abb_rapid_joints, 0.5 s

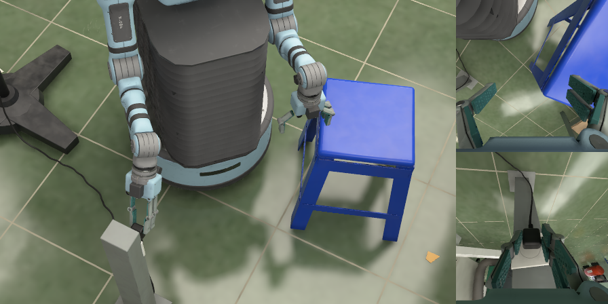R joints 16 4 76 -12 -63 44, 495 -299 460, 47 -25 -84, 64 76 13, 36. L joints 11 0 101 0 -113 0, 357 212 502, 0 0 -100, 0 100 0, 120. Torso joints 81. Camera 1339 -333 2172, -49 16 -86, 30 95 1
T_ROB_R: MoveAbsJ [15.8,4.3,76.2,-11.8,-63.5,44.4], vmax, fine, tool0;
T_ROB_R: g_MoveTo 35.6;
T_ROB_L: MoveAbsJ [11.4,0.0,101.1,0.0,-112.6,0.0], vmax, fine, tool0;
T_ROB_L: g_MoveTo 120.0;
Set_torso [80.6];

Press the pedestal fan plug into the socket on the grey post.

T_ROB_R: MoveAbsJ [18.2,2.2,73.2,-18.2,-65.2,46.4], vmax, fine, tool0;
T_ROB_R: g_MoveTo 21.5;
